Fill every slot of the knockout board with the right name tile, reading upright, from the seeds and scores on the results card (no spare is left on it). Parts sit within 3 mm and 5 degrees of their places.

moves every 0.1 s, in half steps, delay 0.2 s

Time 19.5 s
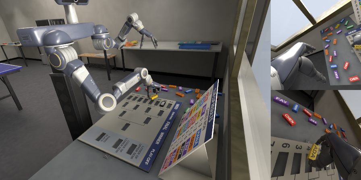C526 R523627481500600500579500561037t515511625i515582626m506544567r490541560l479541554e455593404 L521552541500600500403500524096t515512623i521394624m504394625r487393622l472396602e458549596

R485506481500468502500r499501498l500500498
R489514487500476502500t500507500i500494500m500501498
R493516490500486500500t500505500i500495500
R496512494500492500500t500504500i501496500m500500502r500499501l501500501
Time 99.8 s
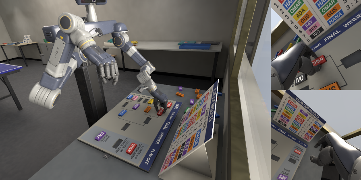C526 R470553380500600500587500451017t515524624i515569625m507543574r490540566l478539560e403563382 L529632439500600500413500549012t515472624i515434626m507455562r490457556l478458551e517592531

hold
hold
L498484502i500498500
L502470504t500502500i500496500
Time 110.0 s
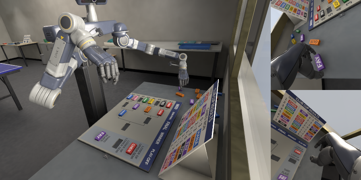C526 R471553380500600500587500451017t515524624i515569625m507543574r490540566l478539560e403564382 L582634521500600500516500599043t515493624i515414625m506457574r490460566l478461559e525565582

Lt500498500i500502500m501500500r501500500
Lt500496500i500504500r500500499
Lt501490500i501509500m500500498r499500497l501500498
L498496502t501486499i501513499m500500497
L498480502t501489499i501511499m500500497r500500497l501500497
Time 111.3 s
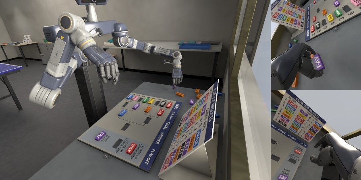C526 R471553380500600500587500451017t515524624i515569625m507543574r490540566l478539560e403564382 L565627514501600501523499597037t515489625i515418626m506456567r490459559l479460554e520563590

L381500450500514500500t500491499m500499498r499499499l500500499e487506509
L380500448498514500500m500500497r500499498l500499498e496506500
L380498448498516500500t500494500i500506500m500500498e504506494
L380498448500516502500t500496500i500505500m500500501r500499500l501500500e513510483
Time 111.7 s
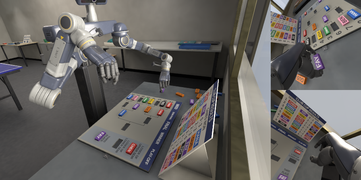C526 R471553380500600500587500451017t515524624i515569625m507543574r490540566l478539560e403564382 L539627502501600501533499594037t515489624i515418625m506456566r490459559l478459554e516564593

L383500449500514502500t500497500i500504500m500500502r500500502l501501502e518512475
L395502457498512500500i501503500m500500503r500501503e518516471
L411506464498510500500t501497500m500500503l500501502
L434510472500508500500t501496500r500501502
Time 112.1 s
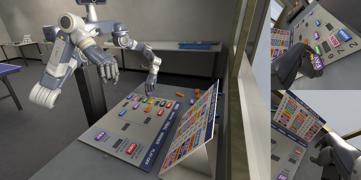C526 R471553380500600500587500451017t515524624i515569625m507543574r490540566l478539560e403563382 L513627491500600501544499590037t515489624i515418625m506456567r490458560l479459554e518566590

L453514481500506500500t501495500i500505500
L469514490t500494500i500506500m500500499r499500500
L482514495r500499499l500500499
Lm500500498r500499498
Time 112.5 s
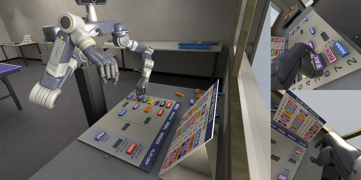C526 R470553380500600500587500451017t515524624i515569625m507543574r490540566l478539560e403564381 L500629486501600501548499587037t515489624i515418625m506456569r490459562l478460555e521570584

hold
Lt500494500l501499499
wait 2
L500504502500502500500m500500499r500500499
L500508500t500495500i500505500
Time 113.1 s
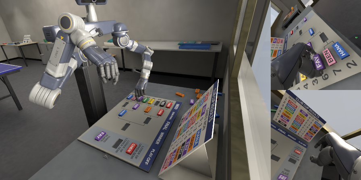C526 R470553380500600500587500451017t515524624i515569625m507543574r490540566l478539560e403564381 L498631485501600500549499587037t515489625i515418626m506456567r490458560l479459554e520572583

L498508500t500498500i500502500
L498506502t500501500i500499500m500500501r500500501
Lt500502500i500498500
Lt500503500i500497500
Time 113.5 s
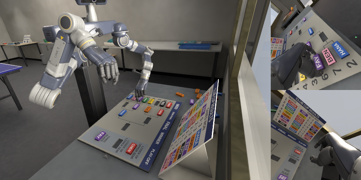C526 R471553380500600500587500451017t515524624i515569625m507543574r490540566l478539560e403564381 L498632485500600501550499587037t515489625i515417626m506456566r490458559l479459554e521572582

hold
Lm500500501r500500501l500500501
L500496500i500499500m500501504r500501503l500501502
L500484500t500501500m500501505r500502503
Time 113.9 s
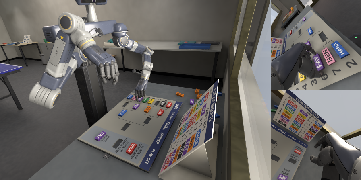C526 R470553380500600500587500451017t515524624i515569625m507543574r490540566l478539560e403564381 L498633485500600500549499587042t515492625i515414626m506456567r490458560l479459554e520573582

L502472502500498500500t500502500i500498500m500500504r500501503l500500502
L516472505500492500500m500500503l500500502
L537480510500484500500r500500502
L561490512500474500500m500500501r500500502l500500502
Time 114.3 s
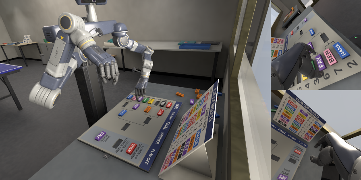C526 R470553380500600500587500451017t515524624i515569625m507543574r490540566l478539560e403564381 L499629485500600501548499588044t515494625i515413626m506457573r490460564l479460556e521571583

L581496515500464500500
L595498516500458500500l500500501
L605500517500454500500l501501501e485494521
L609500519500452500500
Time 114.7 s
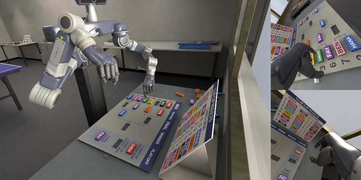C526 R470553380500600500587500451017t515524624i515569625m507543574r490540566l478539560e403564381 L514627487500600501527499596045t515494625i515412626m506457574r490460566l478460559e518570587

L609500519500452498500
L607500519500452498500
L607500519500452498500
L607498519500452500500e511500489
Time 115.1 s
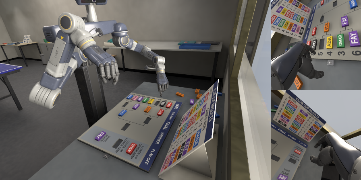C526 R471553380500600500587500451017t515524624i515569625m507543574r490540566l478539560e403564381 L539627491500600501491499600045t515494625i515412626m506457574r490460566l479461559e515569590

L605500519500454500500e517498485
L595504516500460498500e517502483
L577508513500466498500e515504481
L555510511500474498500
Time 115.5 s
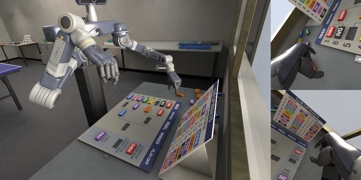C526 R471553380500600500587500451017t515524624i515569625m507543574r490540566l478539560e403564381 L563627495499600501456499590045t515494625i515412626m506457574r490460566l479461559e517570588

L537510508500484498500
L516506503500492498500
hold
L498500500
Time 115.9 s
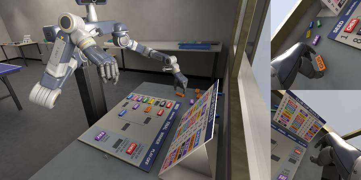C526 R471553380500600500587500451017t515524624i515569625m507543574r490540566l478539560e403564382 L574629497499600500442499582045t515494625i515412626m506457574r490460566l479461559e519571585

hold
L498502500
L498514500
L500528500t500498500i500502500
L500526502t500497500i500503500
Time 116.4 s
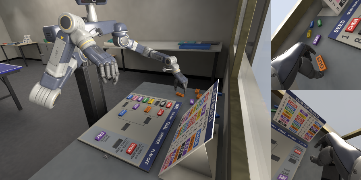C526 R471553380500600500587500451017t515524624i515569625m507543574r490540566l478539560e403564382 L574630496500600500441500581045t515494625i515412626m506457574r490460566l479461559e519572584

L498516502t500499500i500502500
L498508500t500497500i500504500
hold
Lt500497500
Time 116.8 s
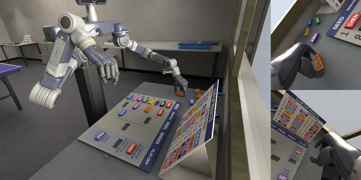C526 R471553380500600500587500451017t515524624i515569625m507543574r490540566l478539560e403564382 L574635496500600500441500581042t515492625i515415626m506457574r490460566l479461559e518574583

Lt500500499i500502500
Lt500494500i500507500m500500499r500500499l500500499
Lt501489500i501513499m500500497r500500497l500500497
Lt501487499i501513498
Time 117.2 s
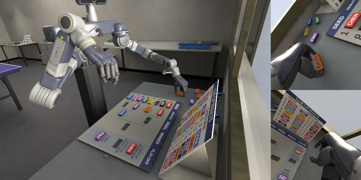C526 R471553380500600500587500451017t515524624i515569625m507543574r490540566l478539560e403564382 L574635496500600500441500581039t515491624i515418626m506457574r490460566l479461559e518574583

L498494502m500500497r500500497l501500497
L498480502t500490499i501509499m500500497r500500497
L498464498t500493500i501506500m500500497l500499498
L485462485500506500500t500495500i501505500m500500497r499500497l500500498e512482501
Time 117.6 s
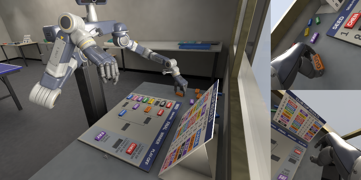C526 R471553380500600500587500451017t515524624i515569625m507543574r490540566l478539560e403564382 L574635496500600500441499581037t515490624i515420625m506457570r491460562l479461556e518574583

L468470468500516500500t500496500i500504500r499499498l500499499e516484495
L453480449500524500500t500497500i500503500r499498500e521490485
L438488434500530500500m500500502r500499501l500500501e524496472
L427494421500534500500r500500502l500500502e528500462
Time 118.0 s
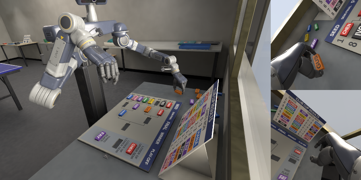C526 R471553380500600500587500451017t515524624i515569625m507543574r490540566l478539560e403564382 L570627491500600500448500585038t515490624i515419625m506457567r490460559l479460554e521571583

L420498413500538500500t500495500i500504500e533500450
L416498409498540500500i500505500e534500442
L416498409498540500500m500500499r500499499l500500499
L418498411500540500500t501495500
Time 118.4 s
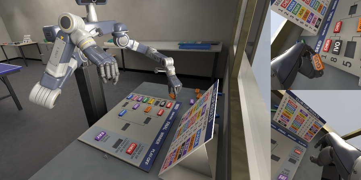C526 R471553380500600500587500451017t515524624i515569625m507543574r490540566l478539560e403564381 L553627473500600501473499596038t515490625i515418626m506457569r490459562l478460556e527570575

L418498411500540500500
L418498411498540500500e526494412
L418500411498540500500e520494407
L418498411498540500500e512496399
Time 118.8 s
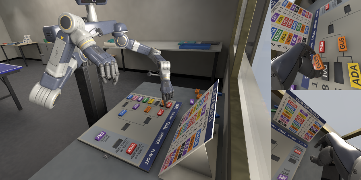C526 R471553380500600500587500451017t515524624i515569625m507543574r490540566l478539560e403564381 L537626456500600501500499600037t515490625i515419626m506457568r490458561l478460555e533571559

L418500413498538500500e503496396
L427502425500534500500
L440506438500530500500
L455510453498522500500
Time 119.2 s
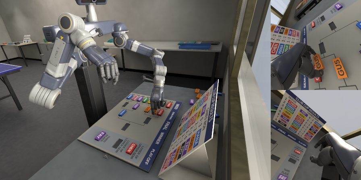C526 R470553380500600500587500451017t515524624i515569625m507543574r490540566l478539560e403564381 L519627435500600500530500595037t515490625i515419626m506457568r490458561l478460555e536569536

L468514468498514500500
L479514481498508500500
L487512491498506500500
L496506498
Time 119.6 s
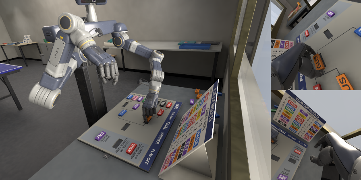C526 R470553380500600500587500451017t515524624i515569625m507543574r490540566l478539560e403563381 L509629424500600501547499588037t516490625i515419626m506457568r490458561l478460555e533570522

L500502502t499495500
hold
hold
L498502502
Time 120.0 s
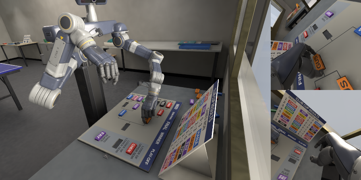C526 R470553380500600500587500451017t515524624i515569625m507543574r490540566l478539560e403563381 L507631422500600500549500587037t515490625i515419626m506457568r490458561l478460555e532571520

L498508502t500496500i500504500
L498508502t500499500i500501500
L498506502t500501500i500499500
Lt500502500i500498500
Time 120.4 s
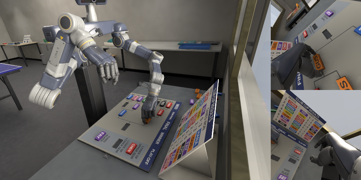C526 R470553380500600500587500451017t515524624i515569625m507543574r490540566l478539560e403563381 L507632422500600500549500587038t515490625i515418626m506457568r490458561l478460555e532572520

Lt500503500i500496500
hold
hold
Lt500499500i500497500
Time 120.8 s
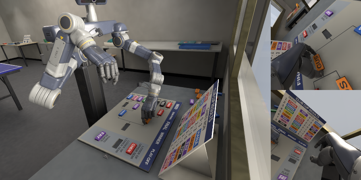C526 R470553380500600500587500451017t515524624i515569625m507543574r490540566l478539560e403564382 L507633422500600500549500587041t515493625i515417626m506457568r490458561l478460555e531572520

Lt500499500i500497500
Li500497500
Li500497500
hold
L500498502
L500486502e506486496
L500472504t500502500i500497500
L515470513i500499500m500500503r500500502l500500502
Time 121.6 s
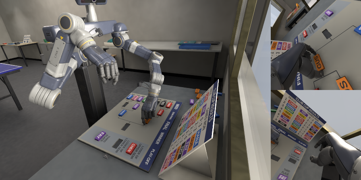C526 R470553380500600501587500451017t515524624i515569625m507543574r490540566l478539560e403564382 L507632422500600500549500587043t515493625i515413626m506457568r490458561l478460555e531572520

L531474522m500500505l501501503
L554484533500496500500r500500502
L571494544500494500500m500500503r500500502l501501503
L586500553500494500500r500500502l500500502e511500549
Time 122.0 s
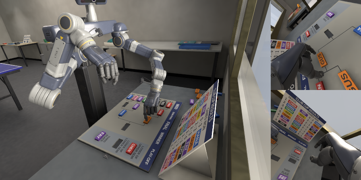C526 R470553380500600501587500451017t515524624i515569625m507543574r490540566l478539560e403563382 L512627425500600500549500587045t515495625i515412626m506457572r490459562l479461557e534569523

L594500558500494500500e511496547
L598498560500494500500r500501501l500500501e507498544
L600498560500494500500r500501501e502498538
L600500558500494500500e504494530
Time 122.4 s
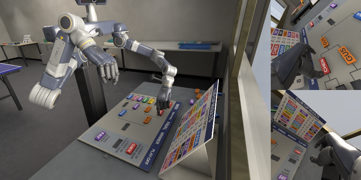C526 R470553380500600500587500451017t515524624i515569625m507543574r490540566l478539560e403564381 L532627436500600500544500590045t515495625i515412626m506457574r490459565l479461559e536569534

L598500558502494500500
L598498558502492500500r500500501
L598498560500492500500
L598500560500494500500
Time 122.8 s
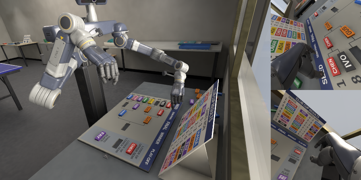C526 R470553380500600500587500451017t515524624i515569625m507543574r490540566l478539560e403564382 L554627449500600500540500592045t515495625i515412626m506457574r490460566l479461560e537568541

L596500558500494498500e509480491
L585502551500494498500
L571508544500494500500
L550512531
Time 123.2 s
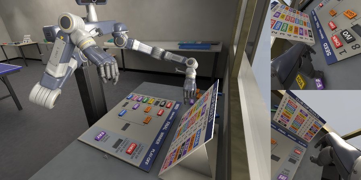C526 R471553380500600500587500451017t515524624i515569625m507543574r490540566l478539560e403564382 L576627461500600500535500594045t515495625i515412626m506457574r490459566l479461560e538566542

L533512522502498498500
L517508513
hold
hold
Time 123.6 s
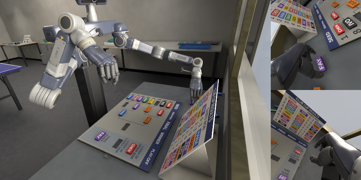C526 R471553380500600500587500451017t515524624i515569625m507543574r490540566l478539560e403564382 L586629467500600500533500594045t515495625i515412626m506457574r490459566l479461560e539564537

hold
L500514502
L500528500t500498500i500502500
L498526500t500497500i500504500r500500499l500500499
L498516500t500498500i500502500r500501500l501500500
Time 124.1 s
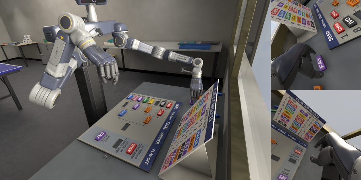C526 R470553380500600500587500451017t515524624i515569625m507543574r490540566l478539560e403564382 L587631468501600500533499594045t515495625i515412626m506457574r490459566l479461560e539564535

L498508502t500497500i500504500
L498500502498500500500t500497500
L498498502t500497500
Li500503500r500499500
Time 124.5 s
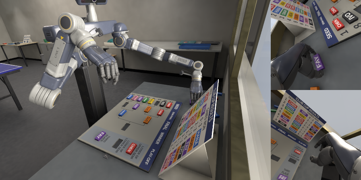C526 R471553380500600500587500451017t515524624i515569625m507543574r490540566l478539560e403564382 L587635467500600500533499594041t515492625i515415626m506457574r490460566l479461560e538565532

Lt501492500i501509500m500500498r500499498l500500498
Lt501487499i501514499m500500497r500500497l500500497
Lt501486499m500500497r500500497
L498494502i501513498m500500497r500500497l501500497
L498480502t500490499i501510499m500500497r500500497
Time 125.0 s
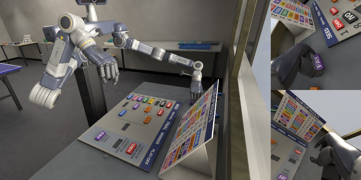C526 R470553380500600500587500451017t515524624i515569625m507543574r490540566l478539560e403564382 L587635467500600500533500594037t515490625i515419626m506457572r490460564l479461558e538565532

L494464500t500492499i501507499m500500497r500500497l500500498
L479462489t500494500i500505500m500500497r500500497l500500498
L460470476500502500500t500496500i500504500m500499498r499499498l500499499e504496524
L439478460t500497500i500503500m500499500r499498500e503500520
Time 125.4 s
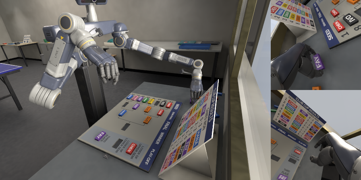C526 R471553380500600500587500451017t515524624i515569625m507543574r490540566l478539560e403564382 L587631467500600500533500594037t515489624i515419625m506457568r491460561l479461555e538565535

L422482447500504502500m500500502r500499501l500499501
L406490436r500500502l500500502
L399496428500504500500t501496500i501505500
L395500427500504500500t501495500e497506480
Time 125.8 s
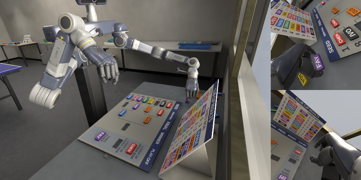C526 R470553380500600500587500451017t515524624i515569625m507543574r490540566l478539560e403564382 L575626458500600500535500594038t515490624i515418626m506456567r490459560l479460554e538565540

L395498427498504500500r500499499
L397498426498504500500l500500499
L395498427500506500500t500495500m500500499e495498450
L395498427500506500500
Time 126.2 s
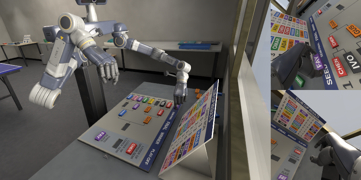C526 R470553380500600500587500451017t515524624i515569625m507543574r490540566l478539560e403564381 L552626442500600500537500593037t515490625i515418626m506456568r490459561l479460556e537567537

L397498428498504500500
L397498428498504500500e484498433
L397498428500504500500t500494500i500506500e481490425
L397498428500504500500r500500499e473490420
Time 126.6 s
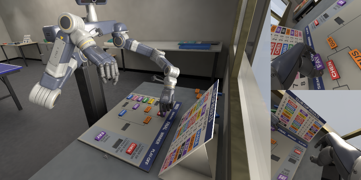C526 R470553380500600500587500451017t515524624i515569625m507543574r490540566l478539560e403564381 L532626427500600500541500591037t515490625i515418626m506456567r490458560l478460555e535567525

L395498429498504500500l501499499e465492418
L397498426498504500500i500506499e457490419
L397498428498504500500
L397498428498504500500
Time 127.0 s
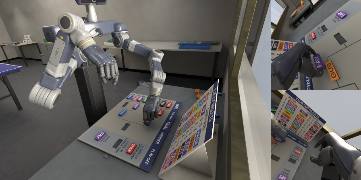C526 R470553380500600500587500451017t515524624i515569625m507543574r490540566l478539560e403563382 L506626409500600501544500590037t515490625i515418626m506456567r490458560l478460554e529565507

L399500430498504500500
L410504438498504500500t500495500i501504500
L425510449498504498500t500496500r500500501l500501501e426490439
L443512462m500500501
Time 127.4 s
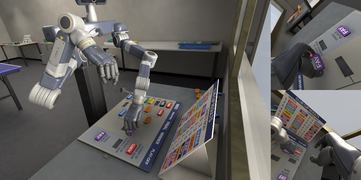C526 R470553380500600500587500451017t515524624i515569625m507543574r490540566l478539560e403563381 L483626392499600500547500588037t515490625i515419625m506456567r490458559l479459554e515563489

L460512475498502500500t500495500i500505500
L475514486t500493500i500506500
L486514493m500500499r500500499l500499499
Lm500500498
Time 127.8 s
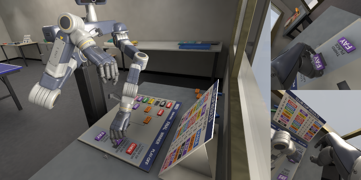C526 R470553380500600500587500451017t515524624i515569625m507543574r490540566l478539560e403563381 L469629383500600500549500587038t515490625i515418625m506456568r490458560l479460555e501562479

L498500502
Lt500494499
hold
hold
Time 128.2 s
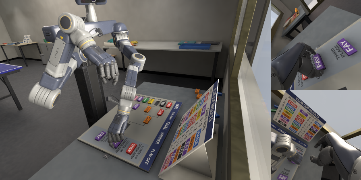C526 R470553380500600500587500451017t515524624i515569625m507543574r490540566l478539560e403563381 L468631381500600500549500587037t515489625i515418626m506456567r490458559l478459554e498563477

Lt500495500
Lt500496500i500505500m500500501
L498496504t500497500i500503500m500500502r500500501l501501501
Lt500497500r500500502l501501502
L500498504m500500502
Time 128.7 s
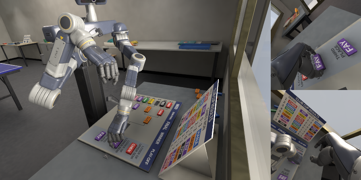C526 R470553380500600500587500451017t515524624i515569625m507543574r490540566l478539560e403563381 L467631381500600500549500587037t515490624i515418626m506456567r490458559l478459554e498563477

L500498504t500496500i500504500
Lt500495500
L500500504i500505500
L500504504m500500499r500500499l500500499
L500506504t500498500i500503500
L498506502t500501500i501500500m500500501r500500501l500500501
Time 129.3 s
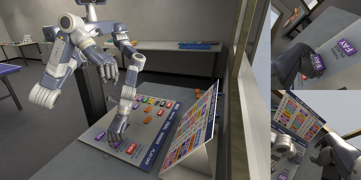C526 R470553380500600500587500451017t515524624i515569625m507543574r490540566l478539560e403563381 L468631382500600500549500587037t515490624i515418626m506456569r490458561l479460556e498563478

L498504502t500502500i500498500m500500501r500500501l500500501
Lt500503500i500497500
Lt500503500i500496500
Lt500501500i500497500
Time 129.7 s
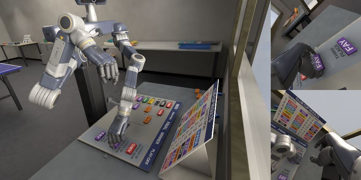C526 R470553380500600500587500451017t515524624i515569625m507543574r490540566l478539560e403563381 L468633381500600500549500587039t515491624i515417626m506456569r490459562l479460556e497564477

hold
hold
L500482504i500499500
L502468506t500496500i500502500m500500505r500501504l500501504
L513464519502492502500t500488500i500510500
